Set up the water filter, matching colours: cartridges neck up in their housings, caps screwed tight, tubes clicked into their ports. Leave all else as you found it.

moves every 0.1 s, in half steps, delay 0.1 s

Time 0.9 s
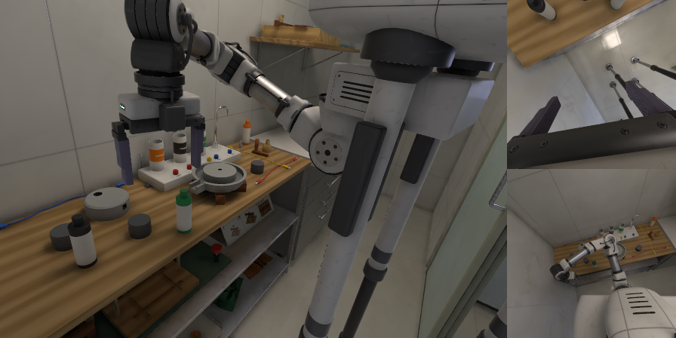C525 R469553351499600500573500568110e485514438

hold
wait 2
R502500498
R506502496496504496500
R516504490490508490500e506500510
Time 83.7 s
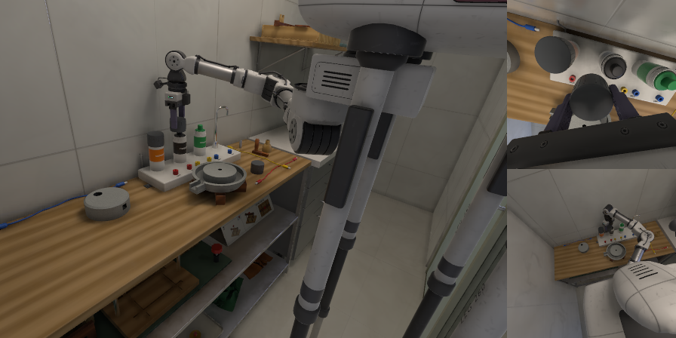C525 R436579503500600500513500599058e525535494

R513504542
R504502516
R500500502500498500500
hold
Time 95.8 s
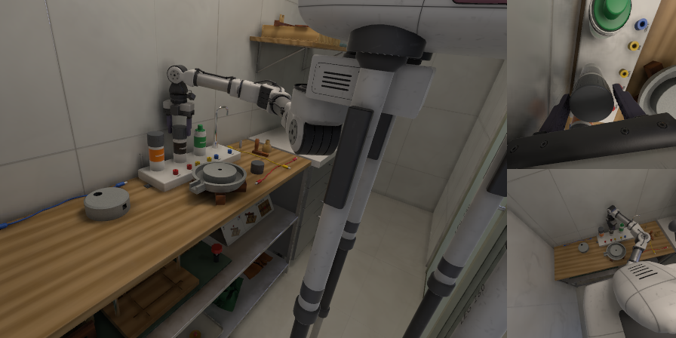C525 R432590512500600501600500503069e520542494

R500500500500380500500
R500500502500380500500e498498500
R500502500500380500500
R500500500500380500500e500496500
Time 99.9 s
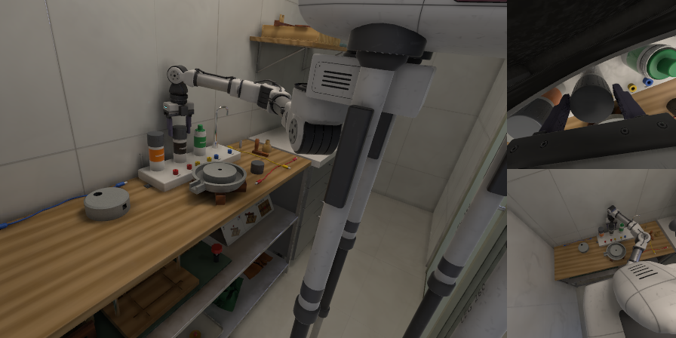C525 R432591512500600501565500576069e520542494

R500498500500380500500
R500498500500380500500
R500500500500380500500e500502500
R500502500500380500500
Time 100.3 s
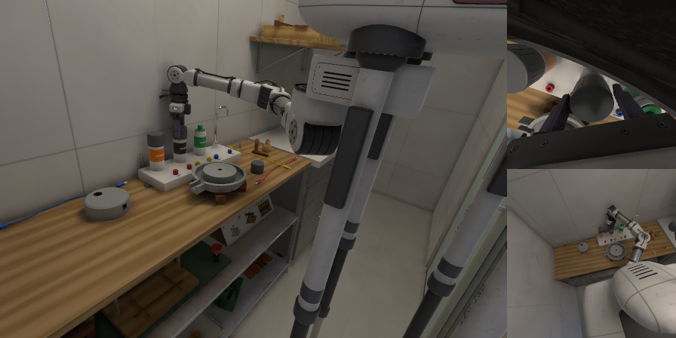C525 R432591512500600500477500597069e520543494

R500500500502390500460e502492500
R500500500500430500460
R500498502500480500460
R500500500500542500500
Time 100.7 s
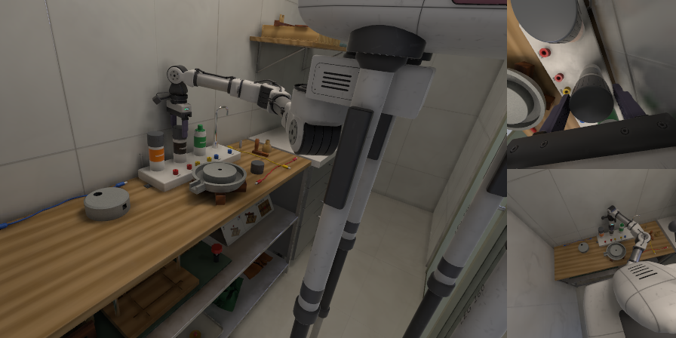C525 R432591512500600501425500566069e520542494

R500502500500590500460
R500502500500614500490e500500500
R500502500500618500490
R500502500500618500490e502496500
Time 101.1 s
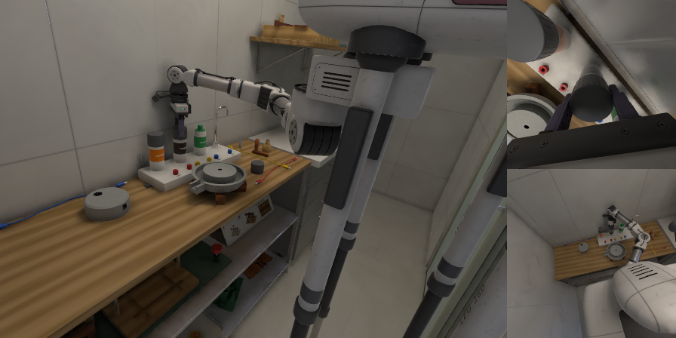C525 R432591512500600501465499594058e520542494

R500502500500618500500
R500502500500618500500e502498500
R500502500500618500500
R500502500500618500500
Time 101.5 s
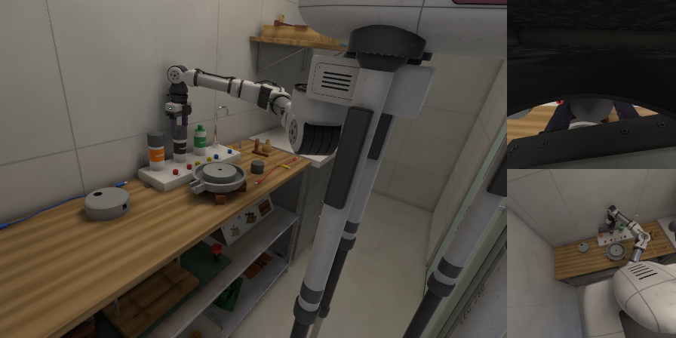C525 R432591512500600500545500589058e520542494

R500502500500620500500e502500500
R500502500500620500500
R500502500500618500500e502494500
R500502500500618500500
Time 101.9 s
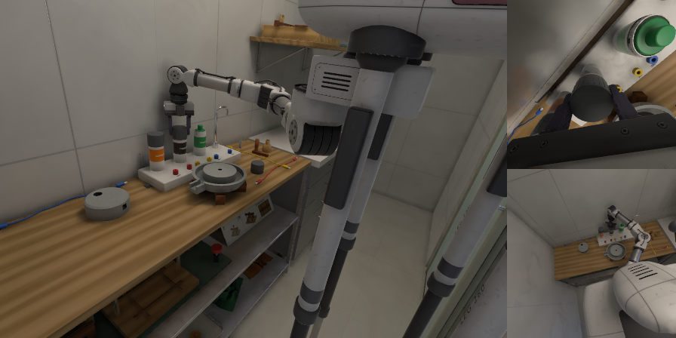C525 R432591512500600500598500517058e521542494

R500502500500612500511
R500502500500574500500
R500502500500526500500
R500502500500462500500e502496500
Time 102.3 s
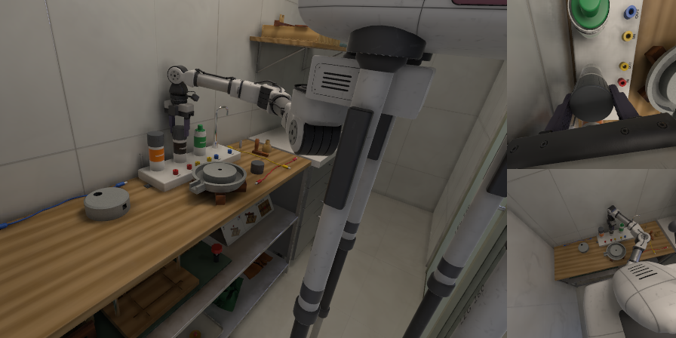C525 R432591512500600500591500458058e521543494

R500502500500412500500
R500502500500384500500e502498500
R498500500500380500500
R500498500500380500500e498496500
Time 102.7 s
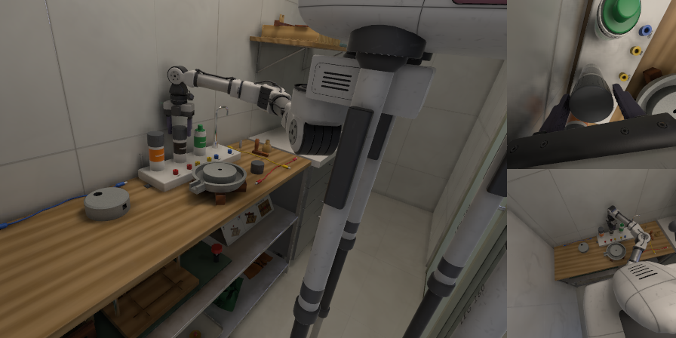C525 R432591512500600500599500514069e521542494

R500500500500380500500
R500500500500380500500e500498500
R500500500500380500500
R500498500502380500500e502496500
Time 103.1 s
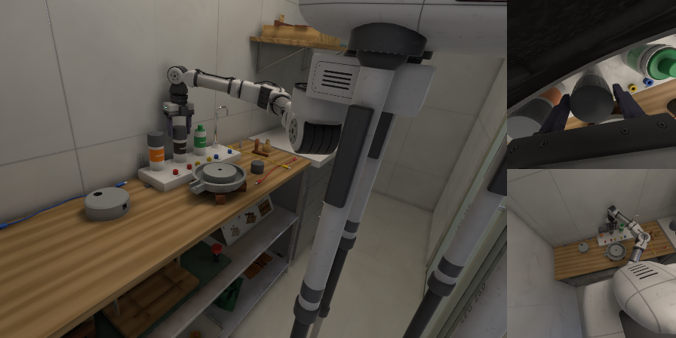C525 R432591512500600500556500583069e520542494

R500500500500380500500
R500500500500382500500e500496500
R500500500500382500500
R500500500500380500500
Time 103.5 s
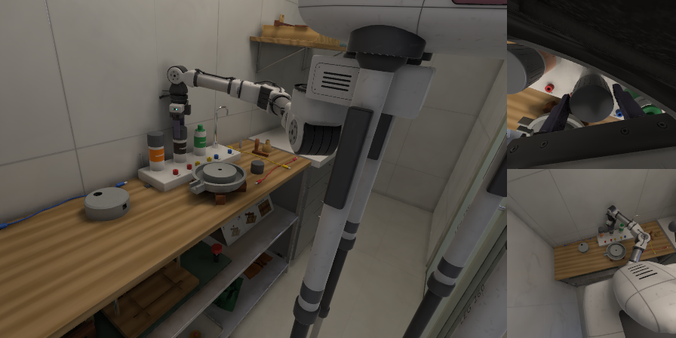C525 R432591512500600500477499597069e521542494

R500500500500388500460e498500500
R498500500500428500460
R500500500500480500460
R500500500500542500460
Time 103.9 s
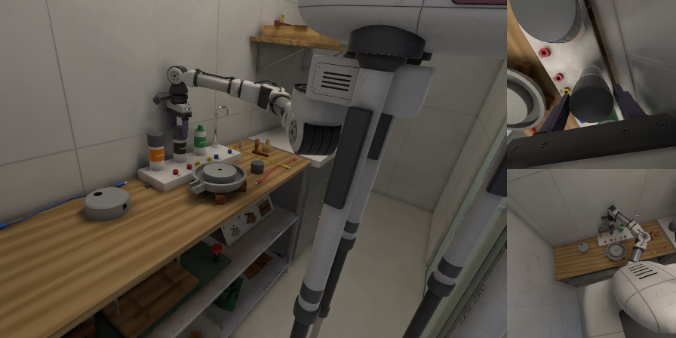C525 R432591512500600500424500565059e520542494

R500500500500590500490e502498500
R500500500500614500490
R500500500500618500490e500498500
R500500500500618500500
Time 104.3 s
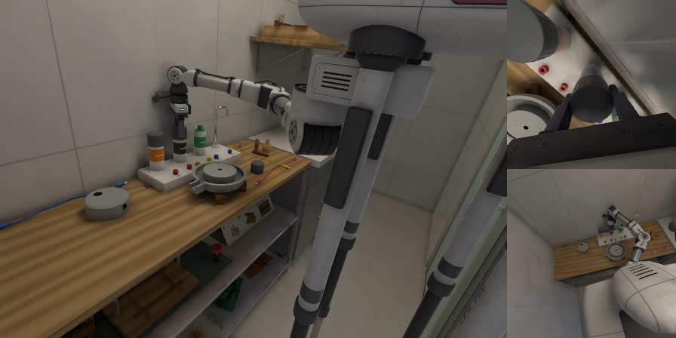C525 R432591512500600500475499597058e520542494

R500500500500618500500e500500500
R500500500500620500500
R500500500500620500500e500494500
R500500500500618500500
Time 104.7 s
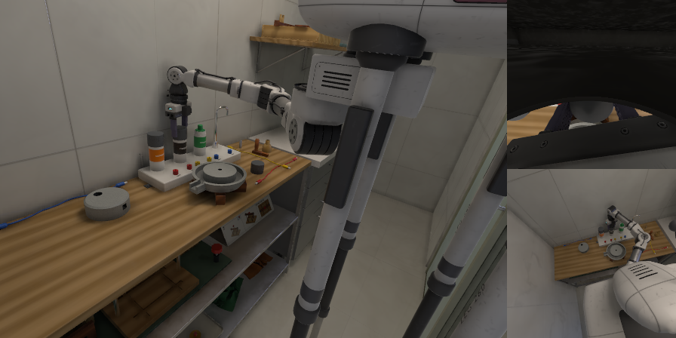C525 R432591512500600500545500589058e520543494

R500500500500618500500
R500500500500618500500e498500500
R500500498500618500500
R500500498500618500500e502498500
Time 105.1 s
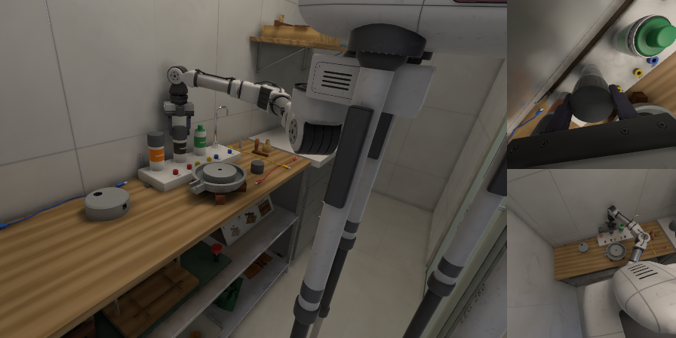C525 R432591512500600501596500528058e520543494

R500500498500612500500
R500500498500574500500
hold
hold
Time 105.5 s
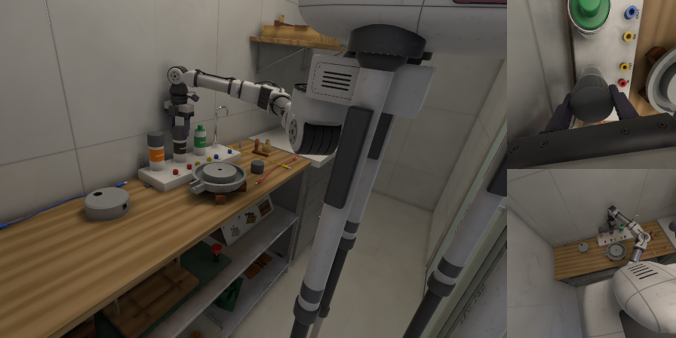C525 R432591512500600501590500456058e521543494

hold
R498500498500502500511
R498500498500496500500
R498500498500456500500e498494500
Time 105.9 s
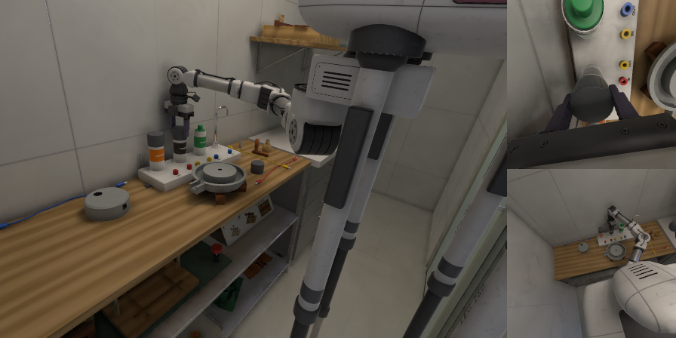C525 R432591512500600501590500455062e521543494

R500500500500410500500
R502500502500384500500
R502502502500380500500e500500500
R500500500500380500500
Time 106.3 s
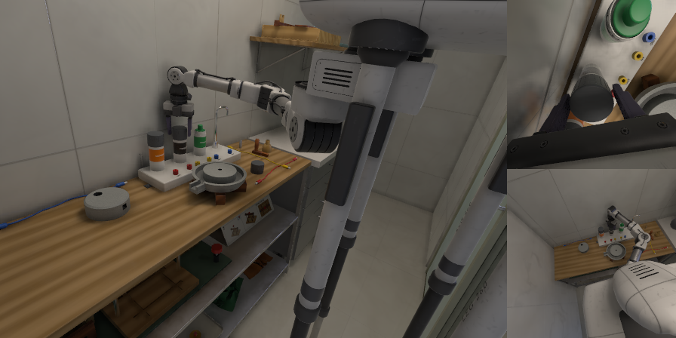C525 R432592512500600500597500524069e521543494

R500500500500382500500e498496500
R500498500500382500500
R500500500500380500500e498496500
R500502500500380500500
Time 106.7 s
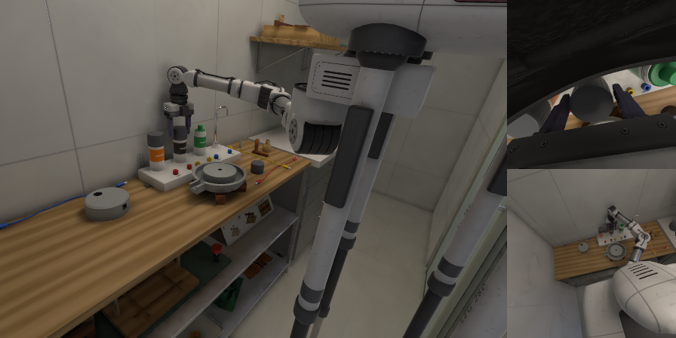C525 R432591512500600500557500582069e521542494

R500500500500380500500
R500500500500380500500e498498500
R500500500502380500500
R500500500502380500500
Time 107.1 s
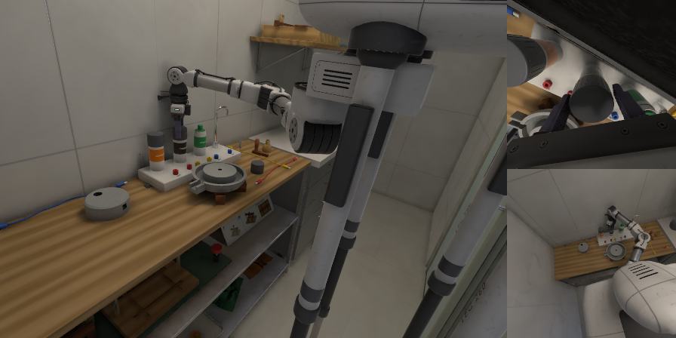C525 R432591512500600500477500597069e521543494

R500500500500388500460e498500500
R500500500500428500460
R500500500500480500460
R500500500500544500500
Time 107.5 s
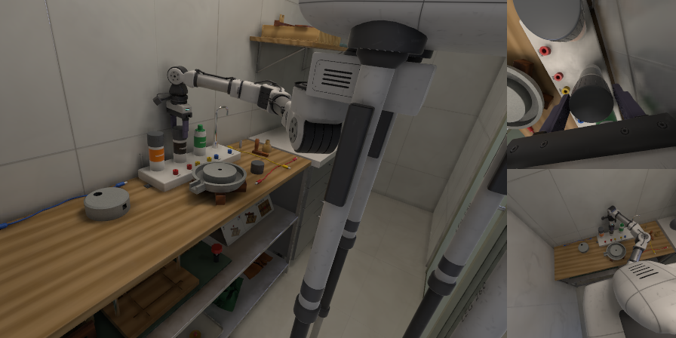C525 R432592512500600501424499565069e521542494

R500500500500590500500e496498500
R500500500500614500500
R500500500500618500500e498496500
R500500500500618500490
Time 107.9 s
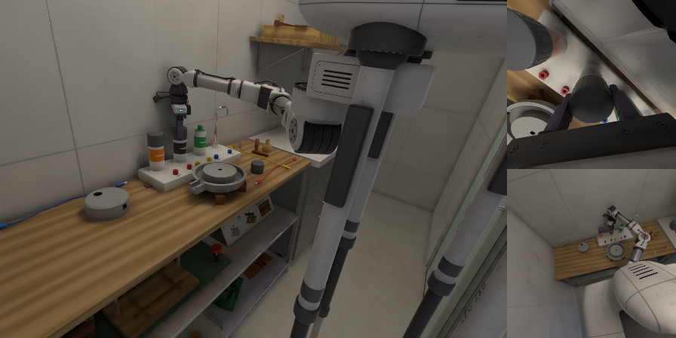C525 R432592512500600501475499597059e521543494

R500500500500618500490e500498498
R500500500500618500490
R500500500500618500500e500500500
R500500500500618502500
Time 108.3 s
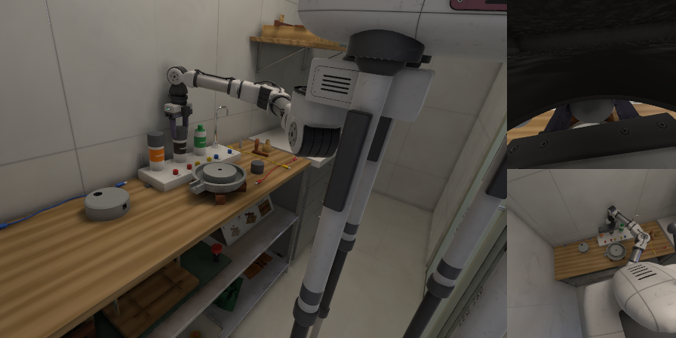C525 R432592512500600501554499584058e520543493

R500500500500618502500e500496502
R500500500500618500500
R500500500500618500500e502498498
R500500500500620500500
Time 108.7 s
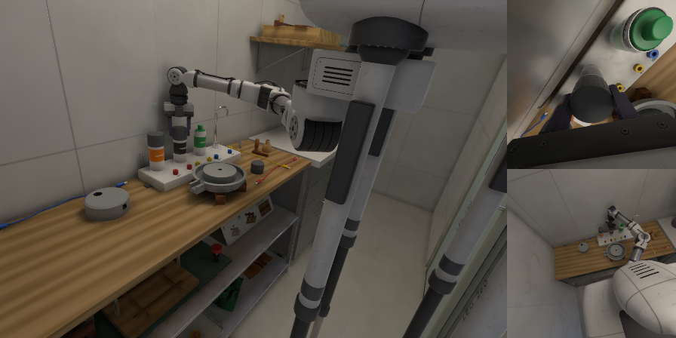C525 R432592512500600500600500508058e520543494

R500500500500490500511e500500502
R500500500500446500500
hold
hold
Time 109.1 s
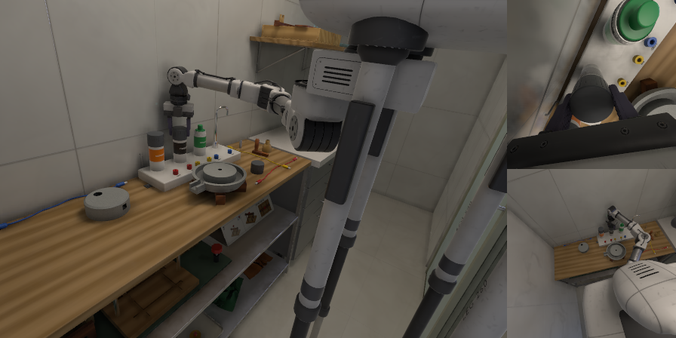C525 R432592512500600500599500512061e521542494

hold
R500500500500504500460
R500500500500512500460
R500500500500534500460
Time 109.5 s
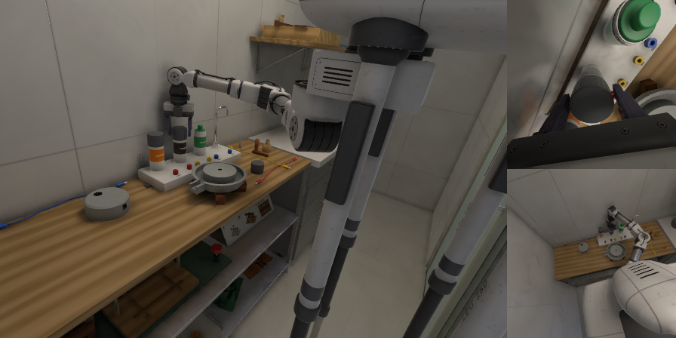C525 R432592512500600500600500509069e520543494

R500500500500554500500
R500500500500558500460
R500500500500550500490
R500500500500540500490
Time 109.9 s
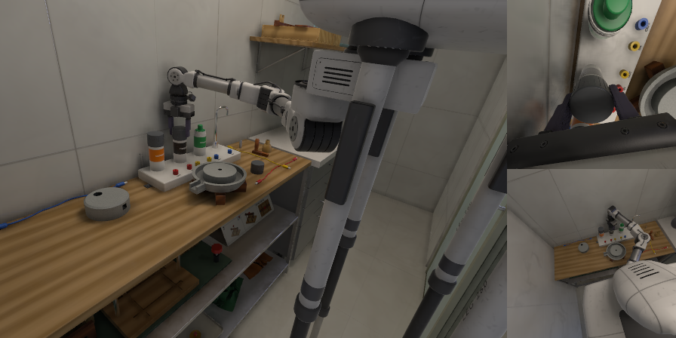C525 R432592512500600500597500474058e520544494

R500500500500530500490
R500500502500522500500
Re498486498
hold
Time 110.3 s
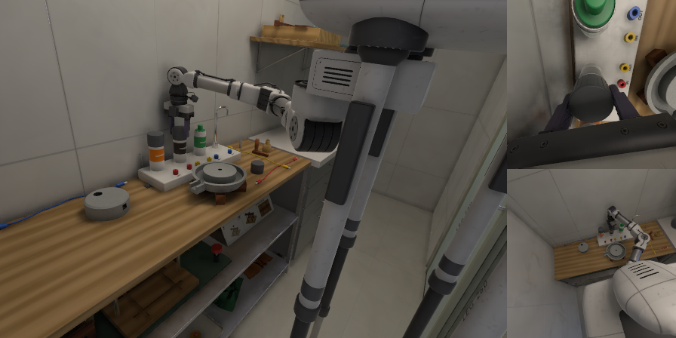C525 R432592512500600500594500465059e520544494

hold
hold
hold
R500500502500508500514
hold
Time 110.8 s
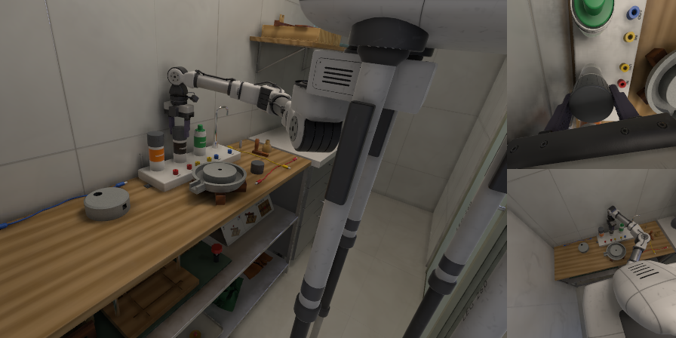C525 R432592512500600500593500464058e520543494

hold
hold
R500488500
R500468500
